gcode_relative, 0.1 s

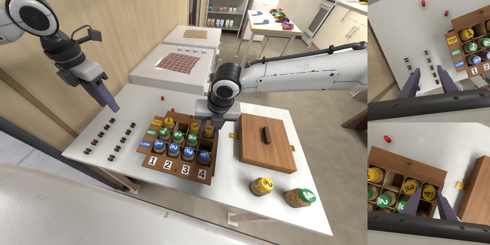R 458 -2 85, 19 3 -98, 17 -98 0, 44. L 395 363 188, 10 -2 -99, -21 -98 0, 51. Base. Head 15 51. Camera 143 20 501, 61 16 -78, 26 -97 0

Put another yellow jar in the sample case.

T1 G91 G1 X0.0 Y0.0 Z0.0 A0.0 B0.0 C0.0 S50.9
